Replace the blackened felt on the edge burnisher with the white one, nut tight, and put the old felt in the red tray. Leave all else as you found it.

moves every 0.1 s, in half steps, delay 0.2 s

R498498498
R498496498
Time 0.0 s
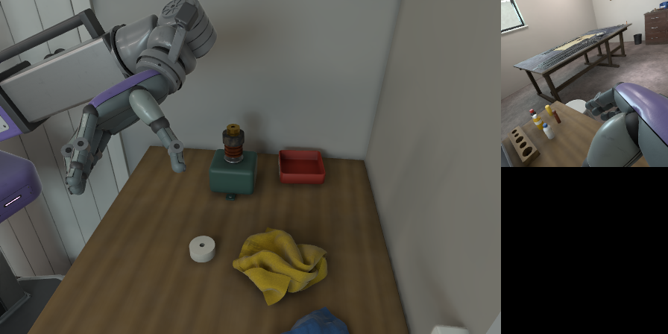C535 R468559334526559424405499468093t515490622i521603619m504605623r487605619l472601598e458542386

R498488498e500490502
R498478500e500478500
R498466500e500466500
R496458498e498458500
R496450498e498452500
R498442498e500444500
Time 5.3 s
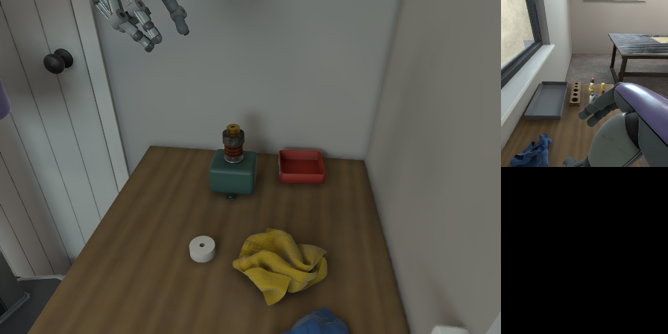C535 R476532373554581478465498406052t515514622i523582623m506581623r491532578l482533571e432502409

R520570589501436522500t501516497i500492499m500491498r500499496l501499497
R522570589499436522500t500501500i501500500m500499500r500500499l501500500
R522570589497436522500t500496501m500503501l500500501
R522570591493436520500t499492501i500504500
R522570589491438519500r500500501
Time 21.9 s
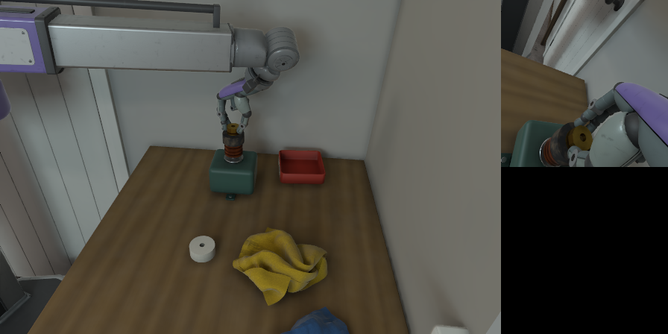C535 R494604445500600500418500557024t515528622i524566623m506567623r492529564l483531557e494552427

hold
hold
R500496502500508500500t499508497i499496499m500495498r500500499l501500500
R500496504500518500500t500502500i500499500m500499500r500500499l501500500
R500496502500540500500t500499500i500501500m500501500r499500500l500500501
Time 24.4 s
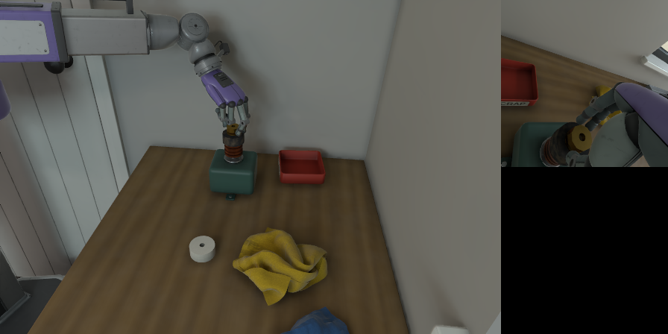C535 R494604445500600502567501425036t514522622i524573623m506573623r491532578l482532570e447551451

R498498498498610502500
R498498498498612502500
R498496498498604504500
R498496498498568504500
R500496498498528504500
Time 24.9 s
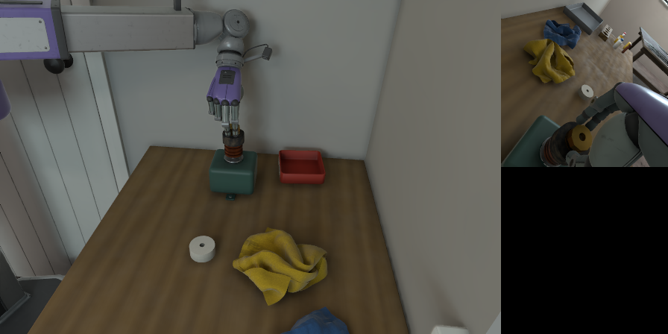C535 R494604445501600501477501403036t514522622i524573623m506573623r491531578l482532570e470552462

hold
hold
hold
R496498498500492500500t501503500i500496500m500496500
R496498498500482500500t501507500i500493500m500492500
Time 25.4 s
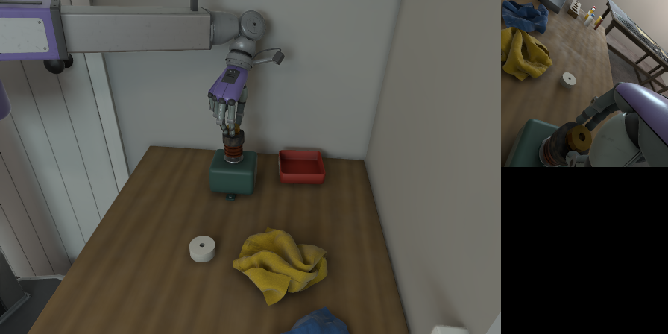C535 R494604445500600500458500409036t514522622i524573623m506573623r491531578l482532570e479552462

R496498500500460500500t500510500i500495500m500494500
R498498500500440500500t500504500i500494500m500494500
R498498498500416500500t500502499i499497499m500497498r500500499
R498498498502400498500t500506498i499494499m500494498r500499497l501500498
R498498500502392498500t501513496i499493498m500493497r500499496l502499496
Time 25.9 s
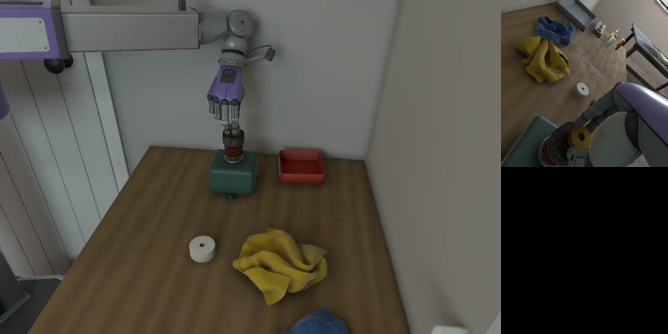C535 R494604445499600500488500401026t515527623i524568624m506568624r491531578l482532570e472552463

R498498500500390498500r500499496
R498498500500390498500t501514496i499492499m500492498r500499496l502499496
R498498500502388498500r500499496l501499496
R498498500502388498500r500499496l501499496
R498498498502388498500m500492497r500499496l501499496
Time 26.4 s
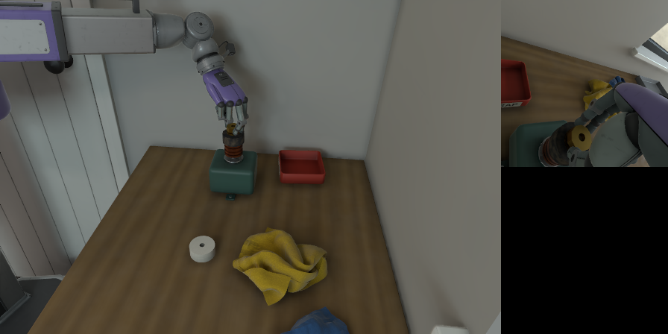C535 R494604445499600500573500432025t515527622i524567623m506567623r492530574l483531565e450551453

R498498498502390500500i499492498r500499496l501500497
R498498498502390500500r500499496
R498498498502390500500r500499496l500501498
R498498498504390500500
R498498498504388500500r500500496l500501498
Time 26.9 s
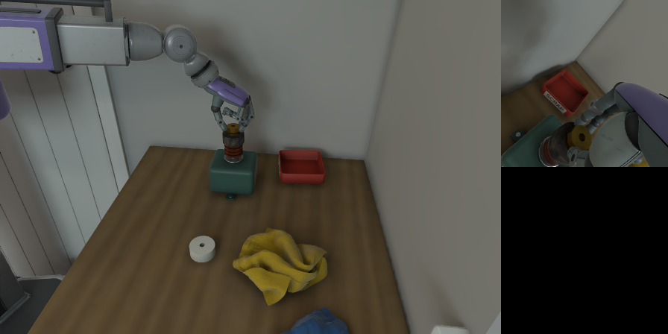C535 R494604445499600499598501521024t515527622i524567623m506567623r492528569l484530559e443551432

R498498498504388500500
R498498500504388502500
R498498500502388502500
R498498498502388502500r500501497
R498496498502390502500
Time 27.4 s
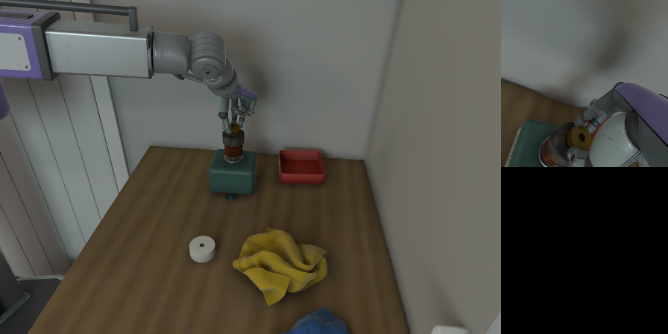C535 R494604445500600499539501592024t515527622i524567623m506567623r492528565l483531557e458551416

R498496498502390504500
R498498498500390502500
R498498498500388502500
R500496498500396502500
R500496500500432504500
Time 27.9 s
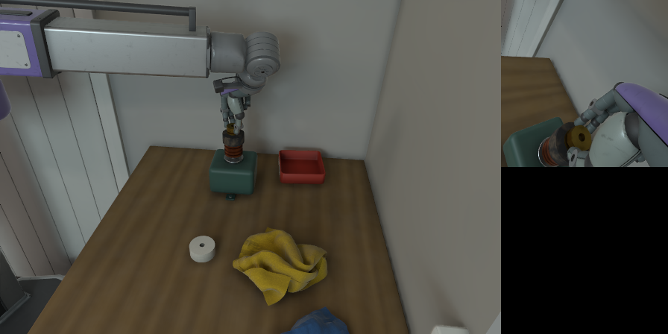C535 R494604445501600500447501585024t515527622i524567623m506567623r492529564l483531556e484552419

hold
hold
R498498498498500500500
hold
hold
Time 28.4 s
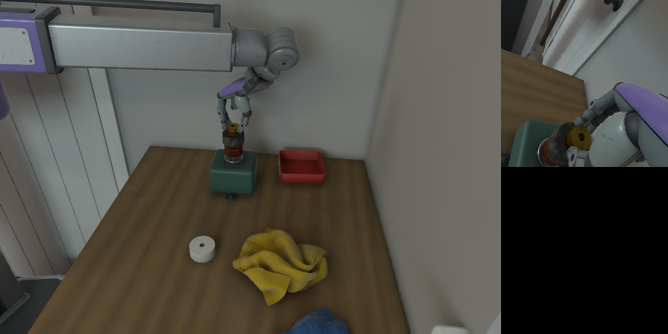C535 R494604445500600500418499557024t516527622i524567623m506567623r492529564l483531556e494552428

R498496498500508500500t501507498i499496499m500496499r500500499
R498496498500520500500t501500500i500499500m499500500r500500501l501500500
R498498498500540500500t500499500i500501500m500501500r499500500l500500499
R498498498500560500500r500500499l499500500
R498498498500582500500t500499500i500501500m500501500r500500499l500500501
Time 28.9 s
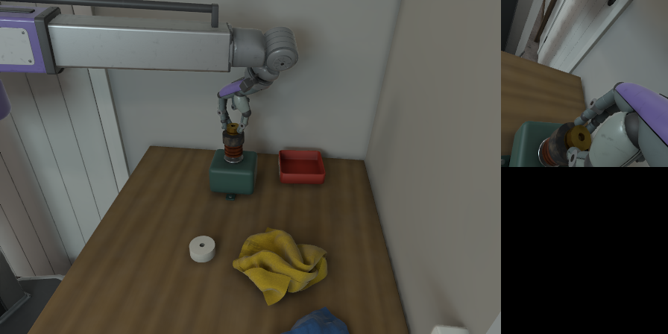C535 R494604445500600500424500565027t515526622i525568623m506568623r492529565l483531556e493552427

R498498498500600498500i500502500m500501500l500500501
R496498498502608498500t501496500i500504500m500504500
R496496498502612498500t501496500i500504500
R496496500500610498500t500497500m500503500r500500501
R496498500500612498500r500501507l500500505
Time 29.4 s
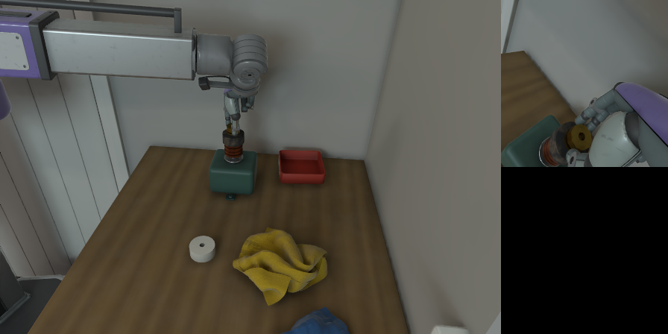C535 R494604445499600500491500600033t515523622i525571623m506571623r492529564l483531556e478552416

R496498500500610498500i499500500r499501506l500500509
R498498498500612498500t500501500r499502509l500501510
R498498498500610498500r499501507l500501508
R496498500500612498500l500501506
R496498500498610498500r500501503
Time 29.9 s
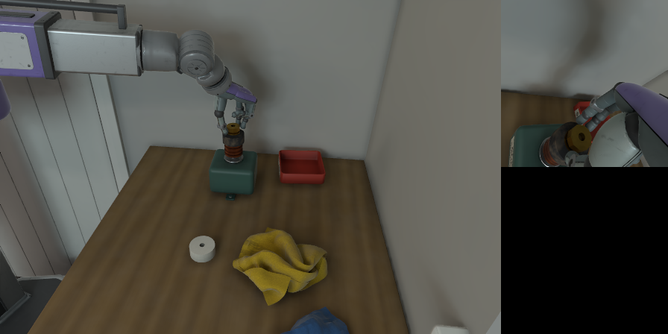C535 R494604445498600500577501564036t515522622i524573623m506573623r492530573l482531565e453551419

R498496500498610496500
R500496500498610496500l500501502
R500498500498612498500
R500498500496610500500
R500498498496612500500l500500501
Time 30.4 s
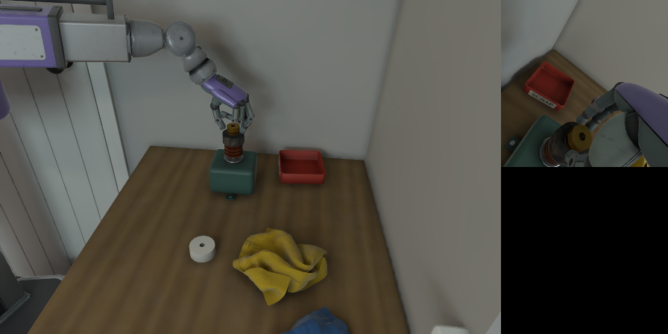C535 R494604445499600501597501474035t515522622i524573623m506573623r491532578l482532570e442551437

R500496498496612500500
R500498500498612500500
R498498500498612500500
R498498500498610502500
R498496498498610502500
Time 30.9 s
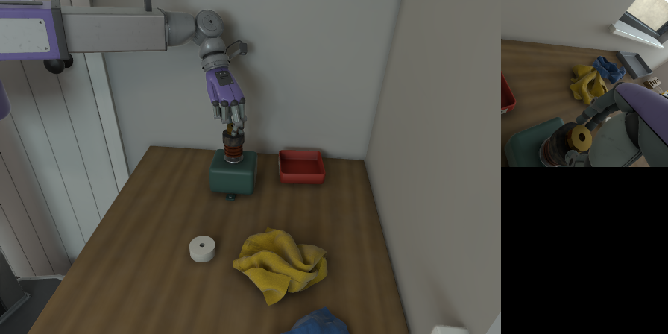C535 R494604445501600501534501406035t515522622i524573623m506573623r491532578l482532570e455551457

R500496498498604502500
R500496500498570504500
hold
R498498498500506502500
hold
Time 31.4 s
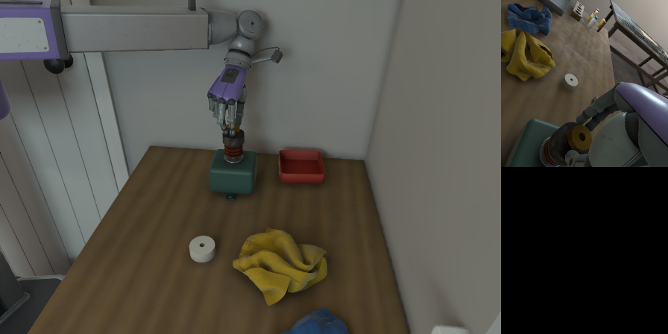C535 R494604445500600500458500409035t515522622i524573623m506573623r491532578l482532570e478551462

R498498498
R498498500500496500500t500504500i500495500m500495500
R498498498500488500500t500507500i500494500m500494500
R498498498500472500500t500505500i500493500m500494500
R498498498500452500500t500505500i500494500m500494500
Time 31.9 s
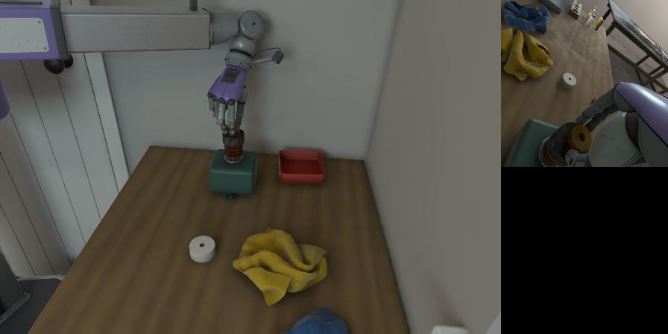C535 R494604445500600500459500409031t515524622i524570623m506570623r491532578l482532570e479552462

R498498498500428500500t499504499i500497500m500497499
R498498498500406500500t500509497i499496499m500495498r500499496l501500498
R496498500500394498500t500515495i499494498m500493497l502499496
R496498500502390498500r500499496
R496498498502390498500t500515495i499492498m500492497r500499496l502499496
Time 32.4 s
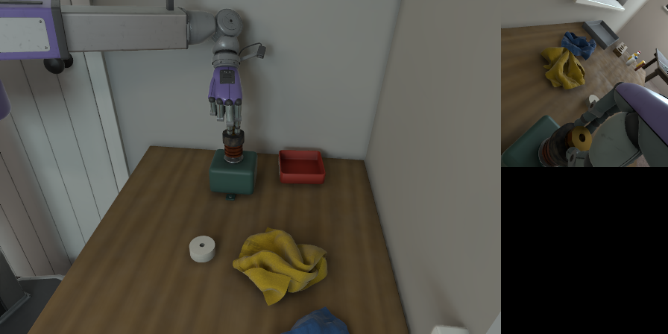C535 R494604445499600500515500401025t516527622i524566623m506567623r491531577l482532569e466551462

R498498498500388498500r500499496l501499496
R498496498500388498500r500499496l501499496
R498496498502390498500r500499496l501499496
R496498498502390500500r500499496l501500496
R498498498502390500500r500499496
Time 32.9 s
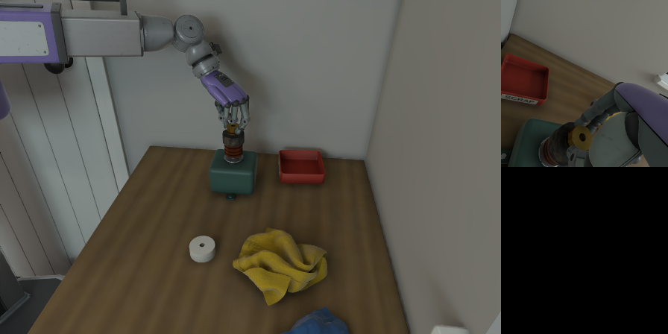C535 R494604445499600499590501456024t516527622i524566623m506567623r492530572l483530562e445551447

R498498498502390500500r500499496
R498496496504390498500r500500496l500501498
R498496496504390500500
R500496498504388500500t499514496m500491497r500500496
R500496498504388500500
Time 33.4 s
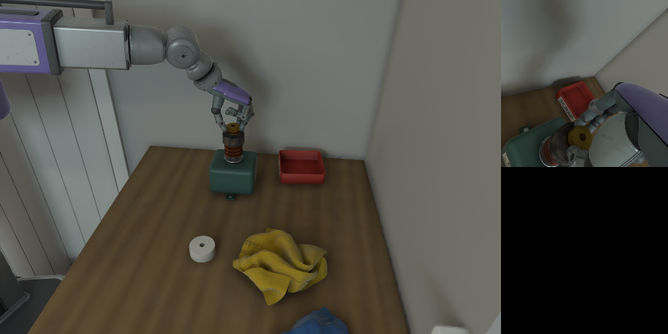C535 R493604445500600499588501547024t516528622i524566623m506567623r492529567l483531558e445551426

R500496498502388500500
R500496498502390502500
R500496498502388502500
R500496498502388502500
R500496498500388502500
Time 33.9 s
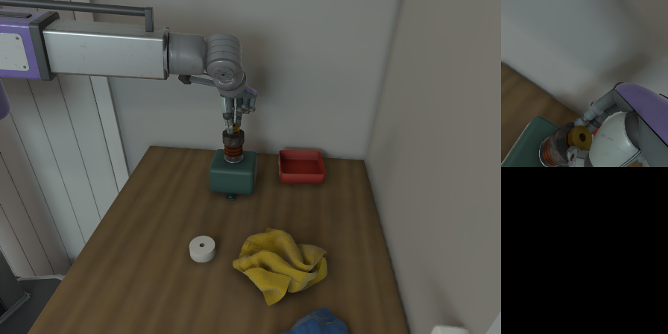C535 R494604445501600499512501599024t516527622i524566623m507567623r492529565l483531557e466551415

R500496500500388502500
R500496500500388504500
R500496500500412504500
R500496500500452502500
hold
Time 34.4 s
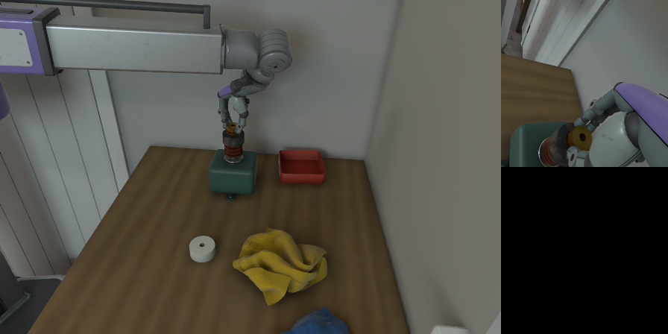C535 R494604445501600500426500567024t516527622i524566623m507567623r492529565l483531557e490551423

hold
hold
R498496500500508502500t500508498i500496499m500496498r500500499
R498496500500520500500t499500500i500499500m500501500r500500501
R498496500500540500500t500499500i500501500r499500500
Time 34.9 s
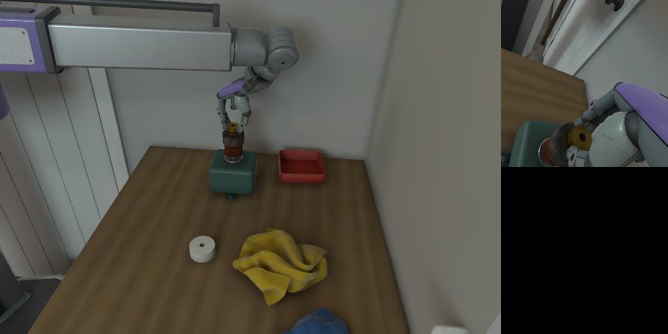C535 R494604445500600500418500557024t516527622i524566623m507567623r492529565l483531557e494552428

R498496500500560500500r500500499
R498498498500582500500t500499500i499501500m500501500r500500499
R498498498500598500500i499501500
R498498498500610500500t501496500i500505500m500505500r500500501l500500501
R498498498500612498500t500496500i500506500r500500504l500500502
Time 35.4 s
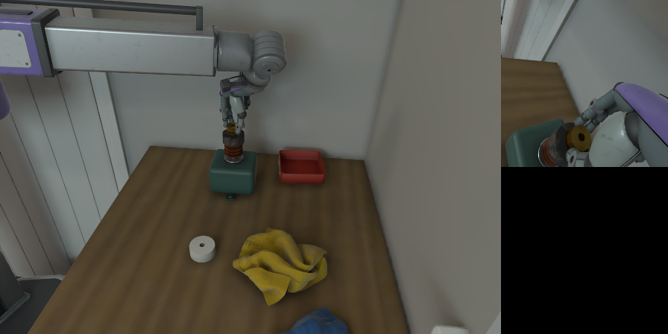C535 R494604445500600499455500589028t515525622i524568623m507569623r492529565l483531557e487551420

R496498498500610498500t500498500i500504500r499502509l499500509
R496498498500610498500l500500506
R496498498500610498500r499502507l500501509
R496498500500610498500r500501503l500501506
R496498498498610498500r500501503l500501506
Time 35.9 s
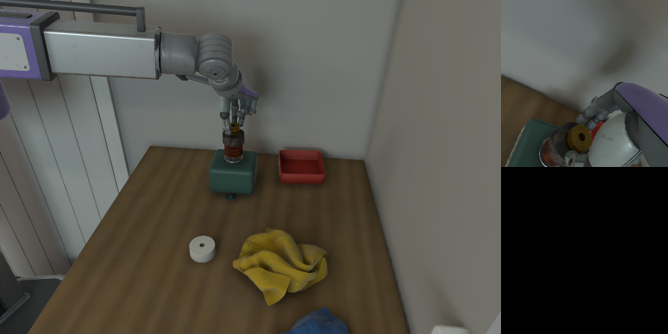C535 R494604445499600500547501588036t516522622i524573623m507573623r491530574l482531564e462551415

R498498500498610498500l500501502
R498498500498610496500r500500501l500501502
R498498500498610496500
R498498500498610498500
R500498500498610498500
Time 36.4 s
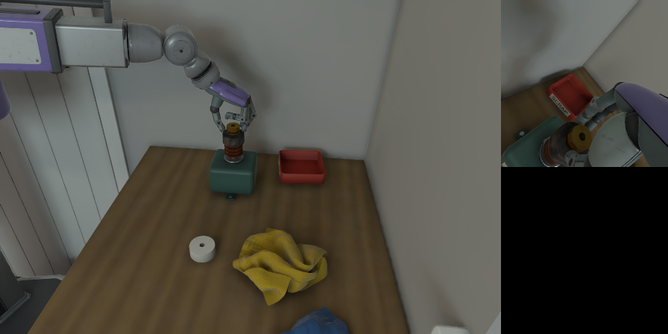C535 R494604445499600501599501512036t516522622i524573623m507573623r491531578l482532569e443551429

R500498498496610500500
R500498498496612500500
R500496498496612500500l500500501
R498496498496612500500
R498498498498612502500
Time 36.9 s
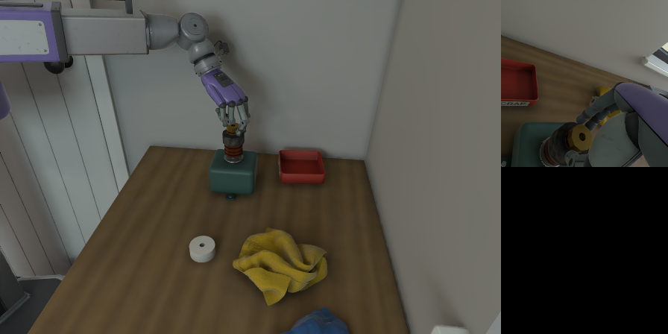C535 R494604445500600502567501426036t516522622i524573623m507573623r491531579l482532570e447551450

R498498500498612502500
R500498500498610504500
R500496498498604504500
R500496498498568504500
R498496498498528504500
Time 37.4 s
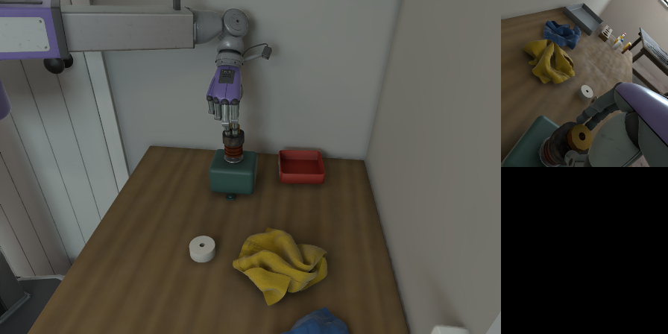C535 R494604445501600501478501402036t516522622i524573623m507573623r491531579l482532570e470551462

hold
hold
R498498498500500500500
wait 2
R500496500500492500500t499504500i500496500m499495500
R500496500500482500500t499508500i500493500m499494500
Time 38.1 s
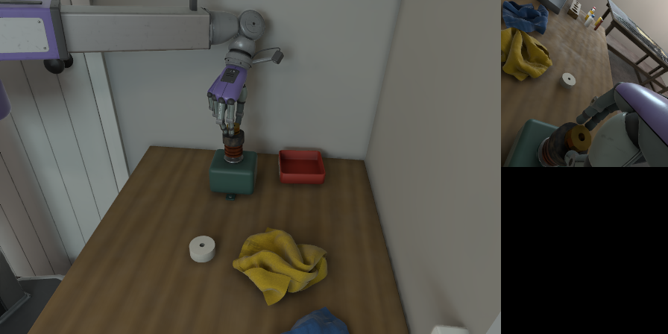C535 R494604445500600500458500409036t516522622i524573623m507573623r491531579l482532570e479551462

R498498500500462500500t500505500i500492500m500494500
R498498498500440500500t500505500m500498500
R498498498502416498500t500503499i500498500m500497499r500500499
R498498498502400498500t500509497i499497499m500495498r500499497l501500498
R496498498500392498500t500514495i499495498m500492497r500499496l501499496
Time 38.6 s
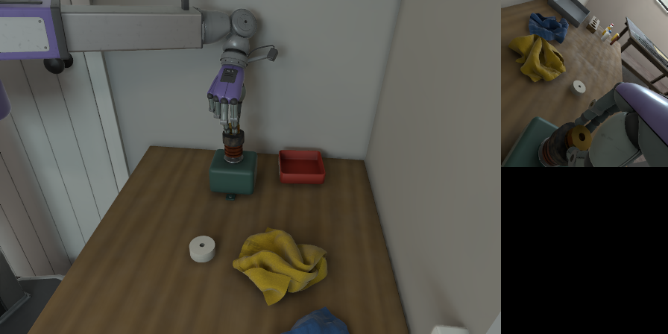C535 R494604445499600500481500402026t516527623i524567623m506569624r491531579l482532570e472551463

R496498498500390498500t500514495r500499496l502499496
R496498498500388498500t499515496i499494499m500492498r500499496l502499496
R498498498500388498500t499514496r500499496l501499496
R498498498500388498500r500499496l501499496
R498498496502390498500r500499496l501499496
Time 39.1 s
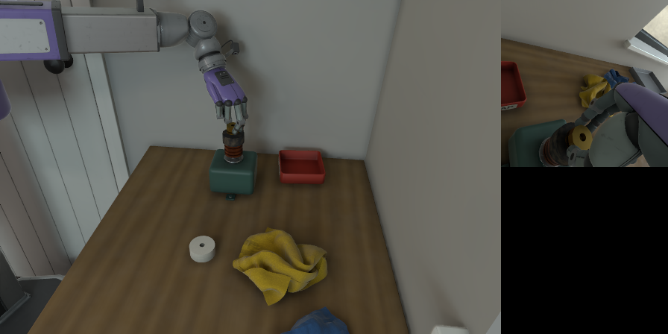C535 R494604445499600500566501425024t516528622i524566623m506567623r492530575l483531566e450551453

R498498496502390500500r500499496l501500497
R498498496502390500500
R498498496502390498500t498514496r500499496l500500498
R500498496504390498500
R500498496504388500500r500500496l500501498
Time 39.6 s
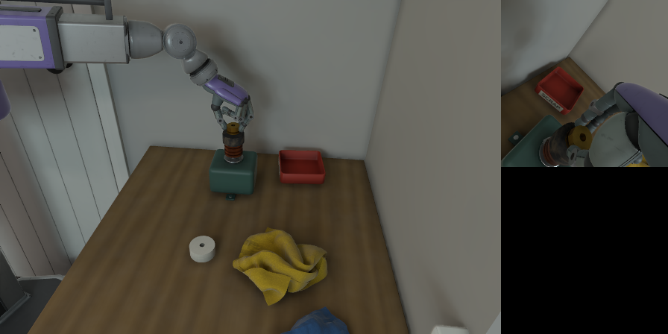C535 R493604445499600499599501512024t516528622i523566623m506568623r492529570l484530560e443551432

R502498498502388500500
R502498498502388500500
R502498498502388502500r500500497
R502498498502388502500
R502498498502388502500
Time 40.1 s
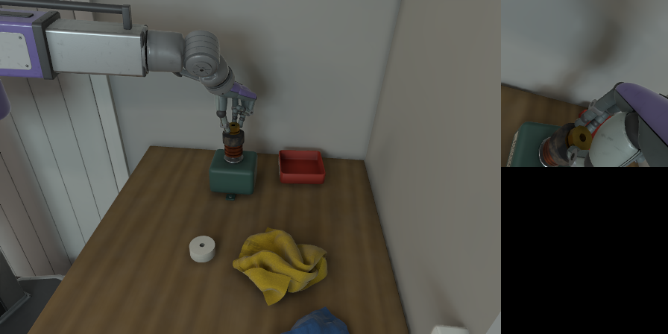C535 R493604445500600499548501588024t516528622i523566623m507567623r492529566l483531557e458551416

R502498498502388502500
R502498500500388502500
R500498500500388502500
R500496500500396502500
R500494500500432502500
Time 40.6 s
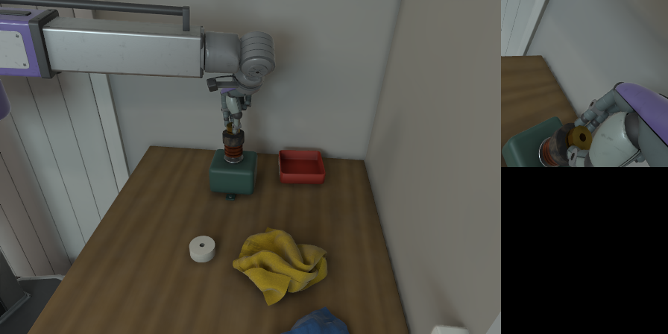C535 R493604445501600500455501589024t516528622i523566623m507567623r492528565l483531557e484551419

R500492500500472502500
hold
hold
R498496502500508500500t498510497i500496499m499494498
R498498502500518500500t499504499i500499500m500498499r500500499
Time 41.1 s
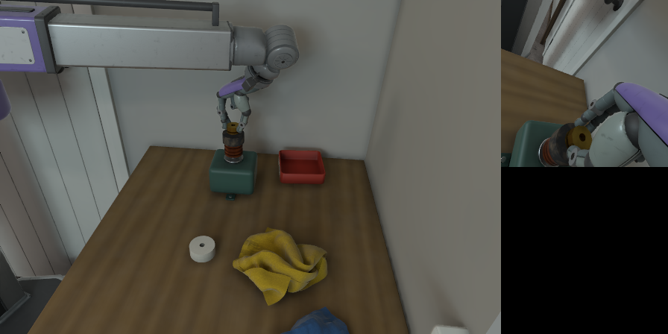C535 R494603445500600500418500558024t516528622i523566623m507568624r492528565l483531557e493551427

R498498502500538500500t500499500i500501500m500501500r500501500
R500498500500560500500r499500500
R498498500500584500500t500499500i499501500m500501500r500500499
R498498498502600500500i499501500m500501500r500500499
R498498498502608500500t500497500i499503500m500503500
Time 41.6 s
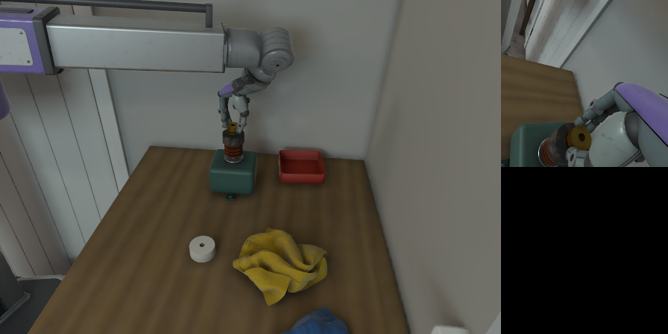C535 R494604445500600499435501576027t516526623i524568623m507569624r492529565l483531557e490551423

R498498498502610500500t500495500i500506500m500505500r500500503l500499503
R496496500500612498500t500496499i500504500m500504499r500500505l499500505
R496496498500610498500m500501499r499502509l499501510
R496498498500610498500t500500499
R496498498500610498500t500501500r499502505
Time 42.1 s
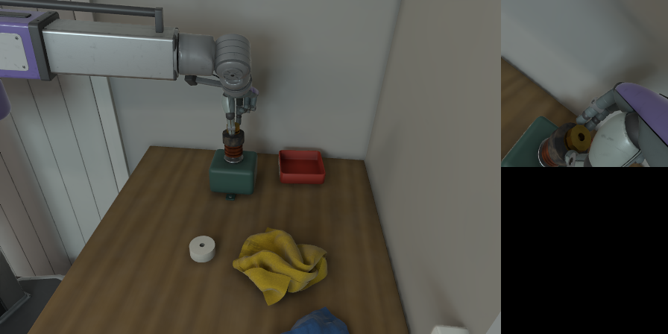C535 R494604445499600500520500598037t515522622i523573623m507574624r492529568l483530559e467551414

R496498500500612498500r500501503
R498498500498610498500r500501502l500501502
R498498500498608498500r500500502l500501504
R498498500498610498500r500500501
R498498500498610498500l500500502
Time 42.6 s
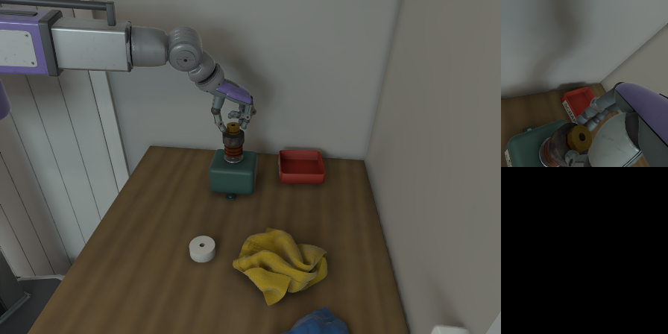C535 R494604445499600501592501539036t515522622i523573623m507573623r491531577l482532567e446551425

R500498500496610498500l500500501
R500498498496610500500
R500498498496612500500
R500498498498612500500
R500498498498612500500
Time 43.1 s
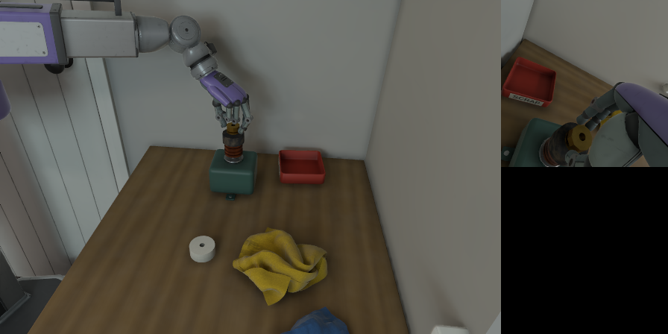C535 R494604445500600501585501448036t516522622i523573623m507573623r491531578l482532570e445551446

R498498498498610502500
R498496500496610504500
R498496500498610504500
R500496498498606502500
R500496498498570502500
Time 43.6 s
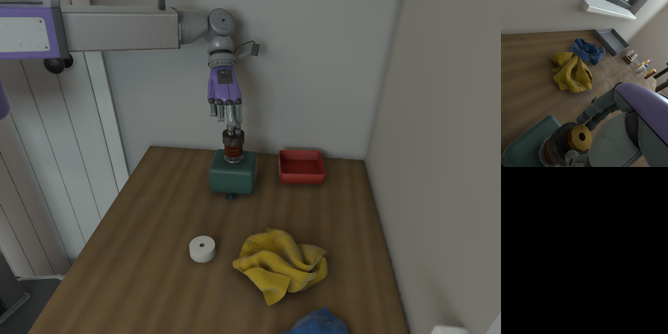C535 R494604445501600501506501400036t515522622i523573623m507573623r491531578l482532570e464551461

hold
hold
R498498500500500502500
hold
R498498498500496502500t499503500i501495500m500496500
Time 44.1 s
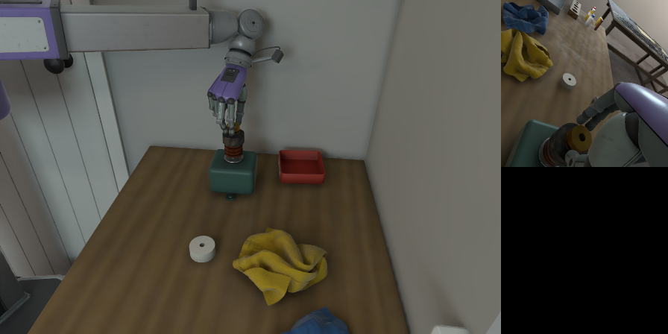C535 R494604445501600500458500409036t516522622i523573623m507573623r491531578l482532570e478551462

R498498498500488500500t499507500i501493500m500493500
R498498498500472500500t500510500i500493500m500490500
R498498500500452500500t500504500i500493500m500495500
R498498500500428500500t500502499i499496499m500498499
R498498500502408500500t500507497i499494499m499496498r500499497l501500498
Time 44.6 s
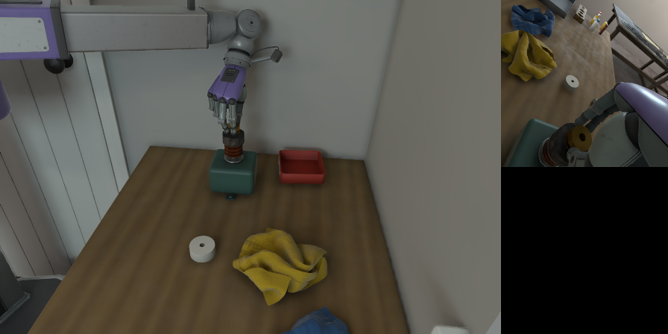C535 R494604445500600500466500406027t515527622i524568623m507569623r491531578l482532570e476551462

R498498500502396500500t501513495i499493498m499493497r500499496l501499496
R496498500502390498500i499492498r500499496l502499496
R496498498500388498500t500514496i499491498m500492497r500499496l502499496
R498498498500388498500r500499496l501500496
R498498498502388498500r500499496l501499496
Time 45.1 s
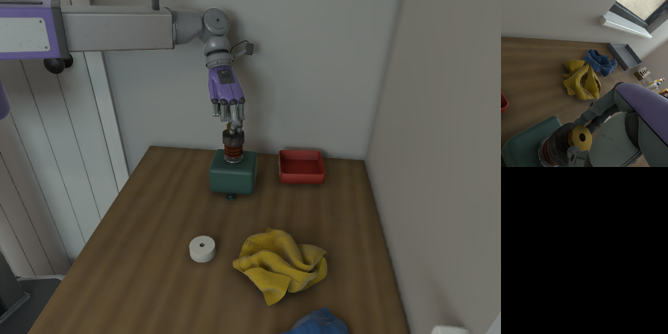C535 R494604445499600500542501409024t516528621i524567623m506568623r492530575l483531566e456551458

R496498498504390498500r500499496l501499496
R496498498502390498500r500499496l501500496
R498498498502390498500
R498498498502390500500t499513496r500499496l500500498
R498498498504390500500
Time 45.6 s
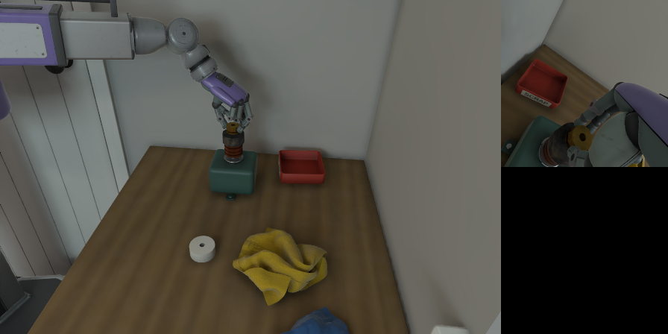C535 R494604445499600499599501483024t516528622i524566623m506568623r492529570l484530560e442551438

R498498498504388500500r500500496l500500499
R498496498504388500500
R500496498502388500500
R500498498504390500500
R500496498504388502500
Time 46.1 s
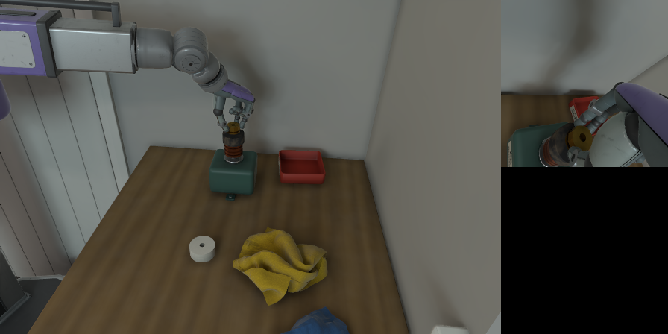C535 R493604445499600499571501571024t515528622i524566623m506568623r492528566l483531557e452551419

R500496498502388502500r500500497
R500496498502388502500
R500496498502388502500
R500496498500388502500
R500496500500388502500
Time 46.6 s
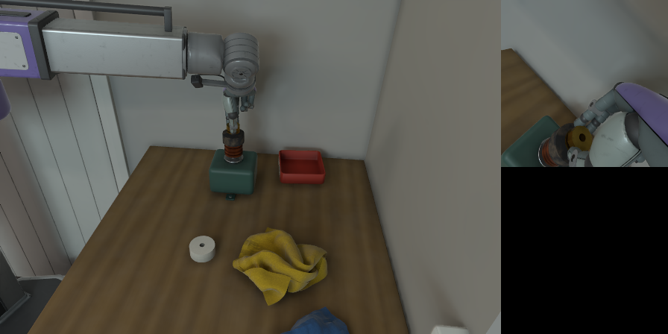C535 R493604445501600500483500599024t515527622i524566623m506567623r492528565l483531557e476551416

R500494500500412502500
R500492500500454502500
hold
hold
R500494500500506500500t499510497i499494499m500494498
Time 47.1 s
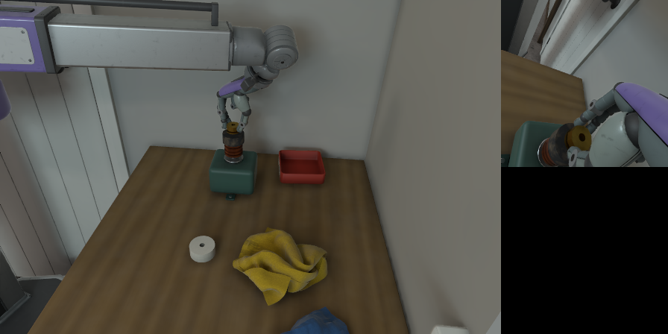C535 R494603445500600500419500558024t515527622i524566623m506567623r492528565l483531557e493551427

R500498500500518500500t500503499i500498499m500498499r500500499l500500501
R498498500500540500500t500499500i499500500m500501500r500500501l501500500
R498498500500560502500i499500500r499500500l501500500
R498498498500584500500t500499500i500501500m500501500r500500499l501500500
R498498498500600500500i500501500m500501500r500500499l499500500
